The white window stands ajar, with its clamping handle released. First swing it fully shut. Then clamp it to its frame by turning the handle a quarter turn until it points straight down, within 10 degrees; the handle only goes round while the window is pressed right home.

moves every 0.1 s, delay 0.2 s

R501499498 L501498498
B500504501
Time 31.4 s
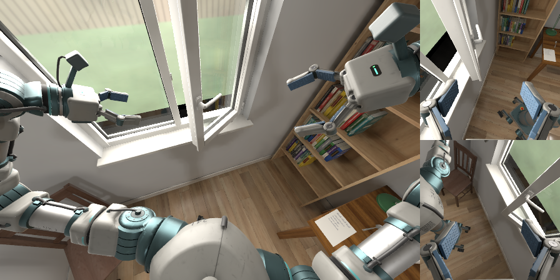C553 R542547307427564523506472596096e622575267 L446567328565557550558505419096e367595269

B502515504
B503530508
B504544512
L483503505 B505553515
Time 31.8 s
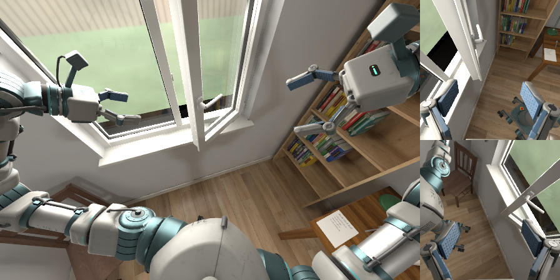C553 R541547307426563523506472596096e616575270 L445566328564557551558506419096e361595271

B506559517
B506559517
B505554515
B505544513
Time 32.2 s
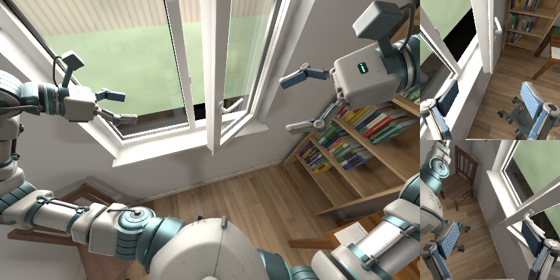C553 R538547308427565523506472596096e617574269 L443567329566557550558505419096e364598271

B504531510
B502516506
hold
hold
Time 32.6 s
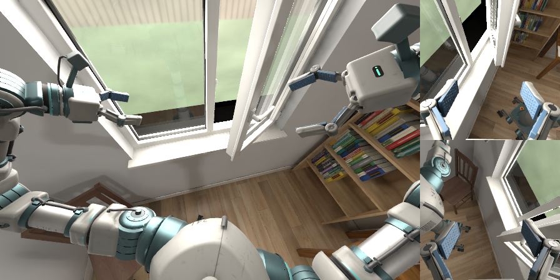C554 R545546306428565523506472596096e631576263 L449568326566556550558504419096e375592265

hold
hold
hold
hold
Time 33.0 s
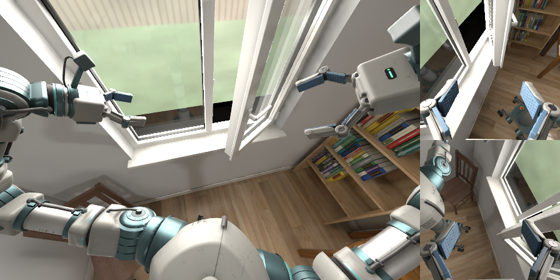C553 R545547306426563523506472596096e622577267 L448567327564557550558506419096e365592268

hold
hold
hold
hold
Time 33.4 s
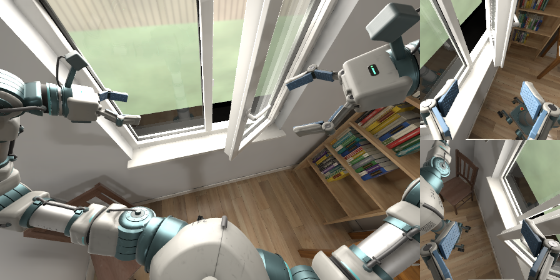C554 R542547307427565523506472596096e622575267 L446567328565557550558505419096e367595269

R513506503504500500466 B500500500
R520514510508499499500
R523522518512498498500
R525526524515498497500
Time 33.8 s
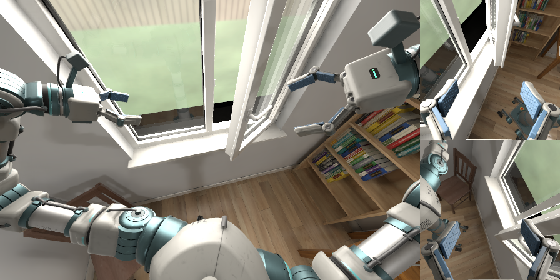C553 R545550310428564526505466594082e624579267 L446567328565557550558505419096e367594269

R526528526517498496500
R526528525517498496500
R526529525517498496500
R526529526517498496500
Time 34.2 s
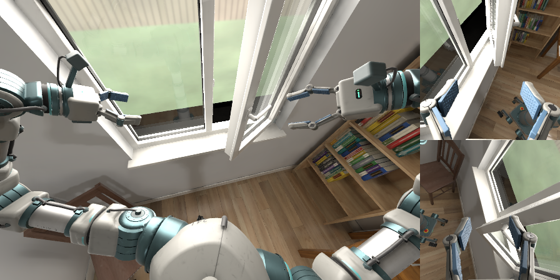C553 R556562321430559539500445583062e631591265 L446567328565557550558505419096e366595269

R526528527517498497500e513528488
R525528527516499497500
R524529527516499497500
R523528528517498497500 L500498498
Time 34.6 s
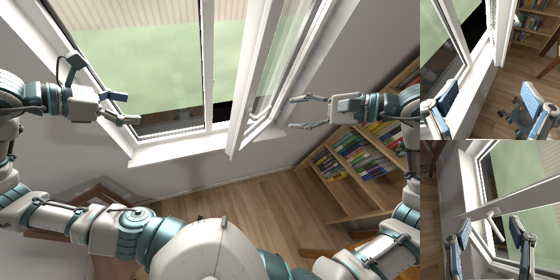C553 R567575334431551551494426567062e637604260 L446567328565557550558505419096e366594269

R521528529517498496500
R519529531517499496500
R516529533517499497500
R513528533517498497500
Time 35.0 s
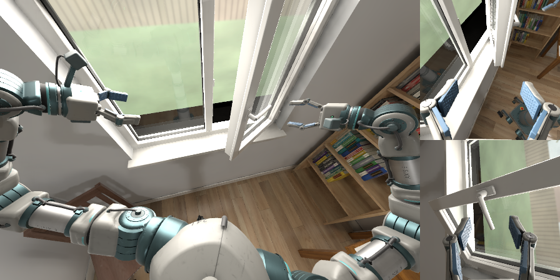C553 R575589347432541561488412546062e639616257 L445567328565557550558505419096e366595269

R506524531515499497500
R499519528513499498500
R494512522510499498500
R492507515508500499500 L500499498
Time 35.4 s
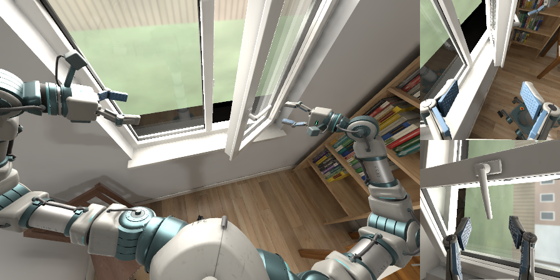C553 R578600362432529567483405525062e637626260 L445567328565557550558505419096e366594269

R494502507
hold
hold
R501498498500500500500
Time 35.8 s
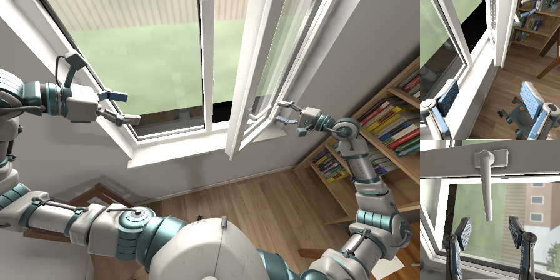C554 R576602366432525569482403518062e636629263 L446567328565557550558505419096e366595269

hold
R500500500500500500494
R494503506500501500500
R486507513500501500485e494500511
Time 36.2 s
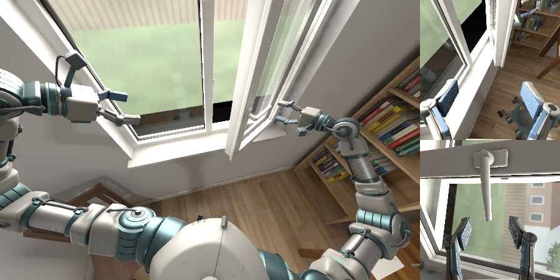C554 R576603366432526569482403518061e636629263 L446567328565557550558505419096e366595269

R481508518500501500500
R481507519500501500490
R485505515
R490503510
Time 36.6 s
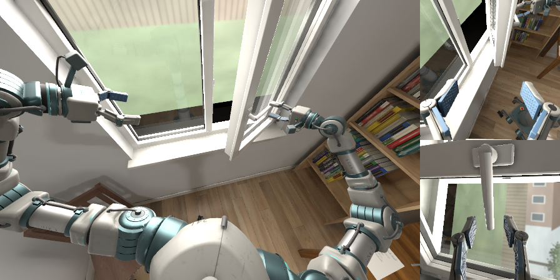C554 R569606374433526570482403519039e632629270 L446567328565557550558505419096e366595269

R495501504
hold
hold
R502498497501500500462
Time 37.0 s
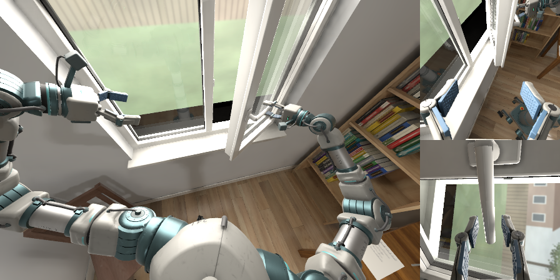C554 R565608377433526570482403519038e630629273 L446567327565557550558505419096e367595269

hold
R501499499500500500500
R501499499
hold
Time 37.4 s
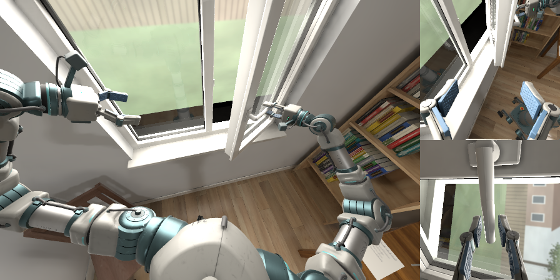C554 R566608377433525570482403518016e630629273 L446567327565557550558505419096e367595269

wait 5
R502498497
R502497497
hold
hold
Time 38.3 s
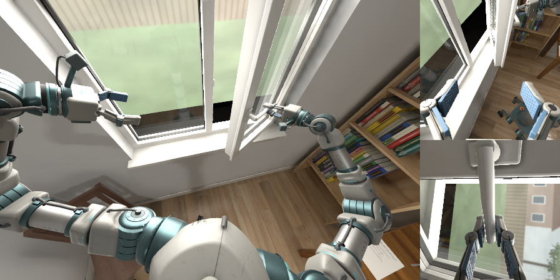C554 R566608377433526570482403518016e630629272 L446567327565557550558505419096e367595268

R497497501500502501500
R492497507500504501500
R484497514500507501500
R479497521500509501500
R476497527500511501500
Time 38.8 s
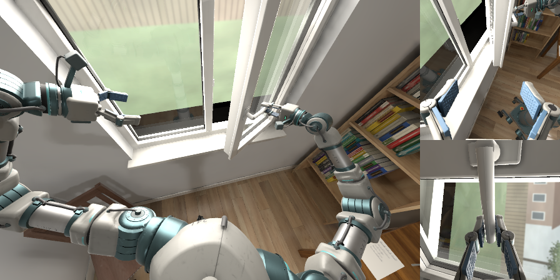C553 R562608381437526574483403519016e628628276 L445567328565557550558506419096e366595269

R475497531500512501500
R476497534500512501500
R478497534499511501500
R481497534499511501500
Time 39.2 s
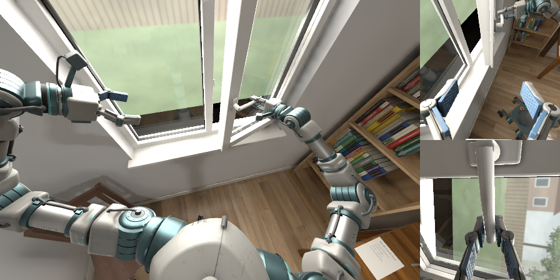C553 R551608394452525584487403522016e619624287 L446567328565557550558505419096e367595269

R484497534500511501500
R488496530500510501500
R492496525500509501500
R496496519500507501500
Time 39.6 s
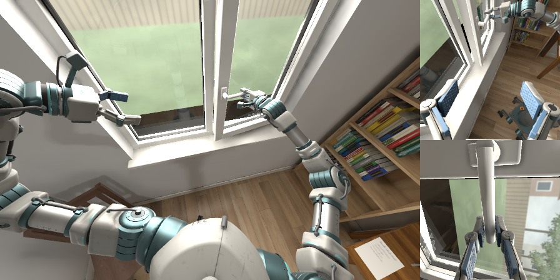C554 R542608409467526591490403524016e604622298 L446567327565557550558505419096e368594268

R498496513500505501500
R501496508500504501500
R502496505
R503496503500502501500
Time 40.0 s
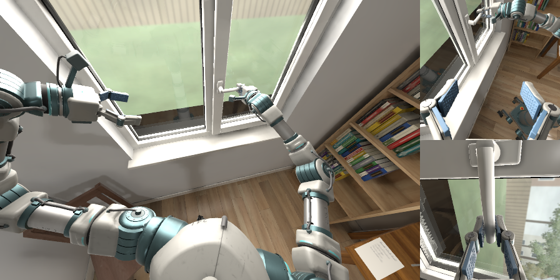C554 R539608416475526593492403525016e596620302 L447567327565557550558505419096e368594267

R503496503500502501500
R503496503
R502496504501502501500
R502496505
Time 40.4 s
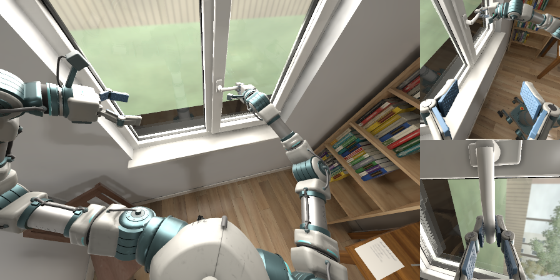C554 R538608419477526594493404525016e593620304 L447567327565557550558505419096e368594268

hold
hold
R503498504
R503501504
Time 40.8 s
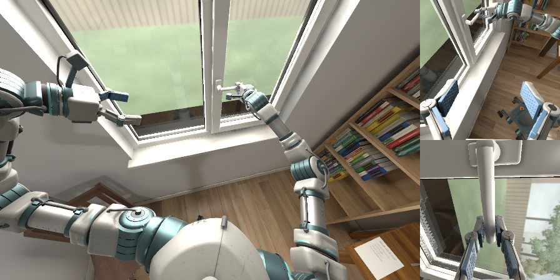C553 R537608419477526594493403525016e592620305 L446567328565557550558505419096e367594269

R502507503500501503500
R502513503499501506500
R501520503497501510500
R499527503494501515500
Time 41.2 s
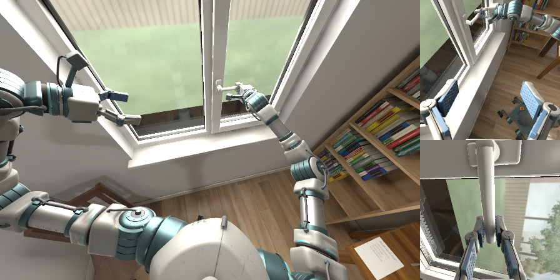C553 R538608420477523594495403523016e592621305 L446567328565557550558505419096e367594270

R496530503493501519500
R494530503492501520500
R491529503492500520500
R489528502492500520500
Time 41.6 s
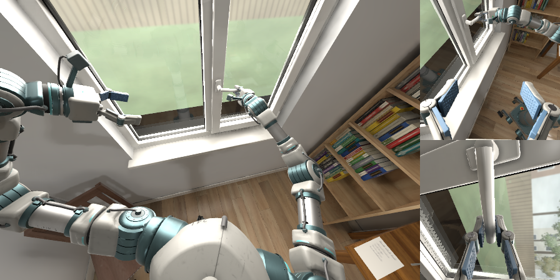C553 R536614420472522593518406528016e591628305 L446567328565557550558505419096e367594270

R486527502492499521500
R484526502493499521500
R482524501493499521500
R480523501492499521500
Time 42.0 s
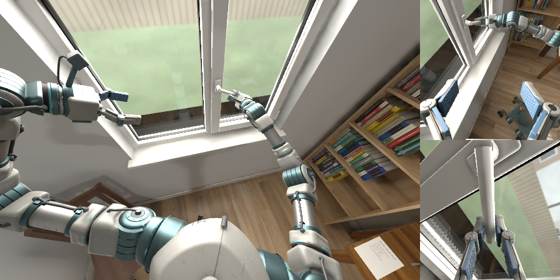C553 R532621420466519592543416534016e587637305 L445567328565557550558506419096e365595271

R478521501492499521500
R476519500493498521500
R474518500493498521500
R471516499493498521500
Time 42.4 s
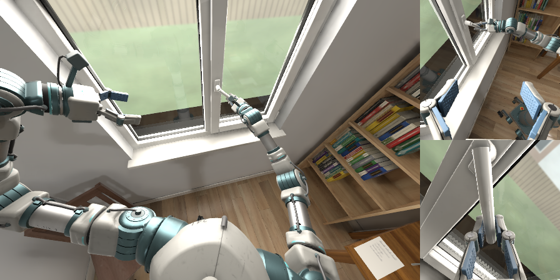C553 R527626418461515591565434539017e582645304 L445567328565557550558506419096e365595271

R470514499493498521500
R468511499494498521500
R467508498494498521500
R466506498494498521500
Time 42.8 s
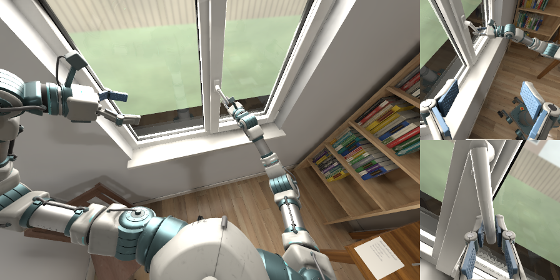C553 R520630417457509590580459543017e575653302 L445566328565557550558506419096e363595271

R466503498495498520500
R467500498495498518500
R469498498496498515500
R472496498497498512500
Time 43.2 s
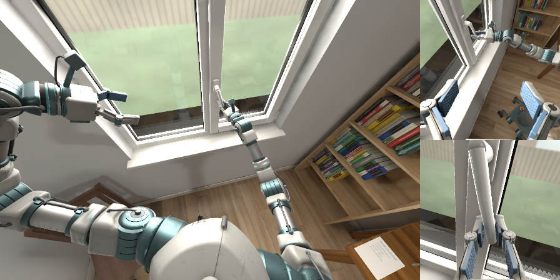C553 R514632415455504589588484545018e566660299 L444566328565557550558506419096e362596270

R474495498498498509500
R476494499499498507500
R477494498499498506500
R478494498499498505500
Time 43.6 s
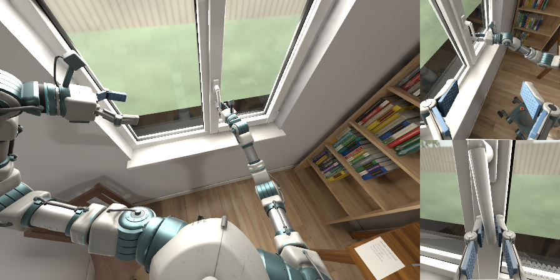C553 R511632414454501589589495546017e561663297 L444567328565557550558506419096e362596270

hold
R481493499500498503500
R481493499
hold
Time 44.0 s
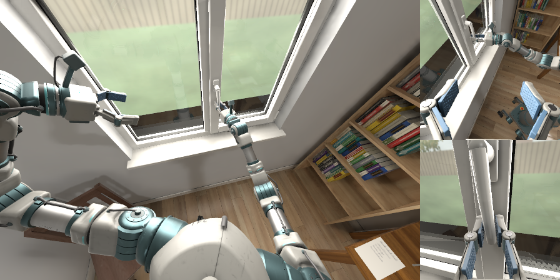C553 R510633413454501589589498546017e561663297 L444567328565557550558506419096e363596270

hold
R492494501
R500495502500498502536
R502496502
R503499501
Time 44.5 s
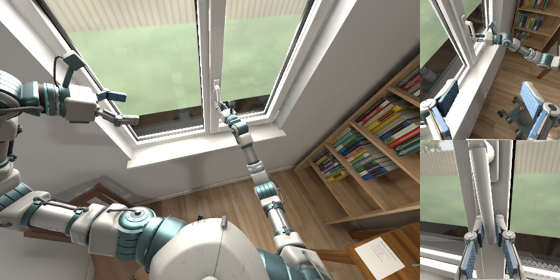C553 R512632413453500588588499547022e564663297 L444567327565557550558505419096e364596269

R504500499
hold
hold
R505498495500500501504
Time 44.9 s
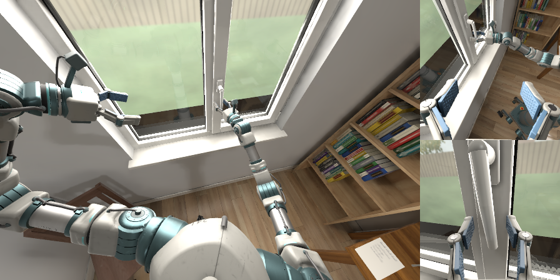C554 R515632414453500588588500547053e569662296 L446567327565557550558505419096e368594268

R506498489
R509498482500500500518
R515499473
R522499466500500500531
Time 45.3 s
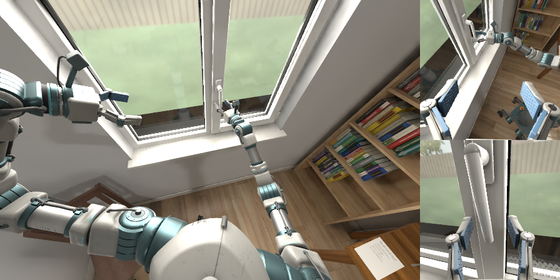C554 R517632410453500588588500547065e570666294 L446567327565557550558505419096e367594268

R529499460
R533498459
R529498466
R521498475
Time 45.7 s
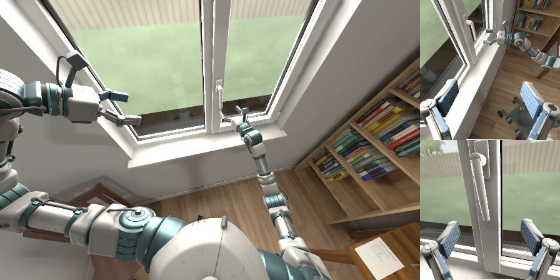C554 R529632395453500588588501547096e580676284 L446567327565557550558505419096e368594268

R511499486
hold
hold
R499498499501500499500
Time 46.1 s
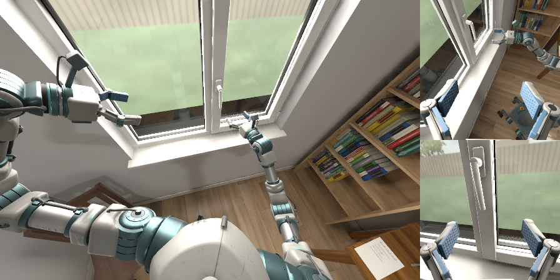C554 R534632389453500588588501547096e585678280 L446567327565557550558505419096e367594269

hold
R501498498
hold
hold
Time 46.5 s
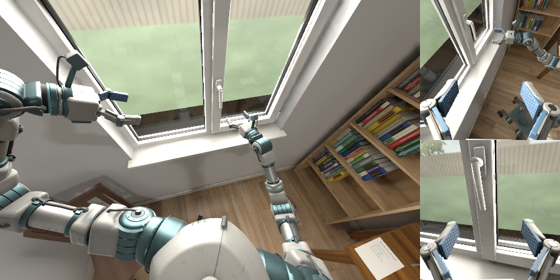C554 R534632389453500588588500547096e585678280 L446567327565557550558505419096e367594268

hold
hold
hold
hold
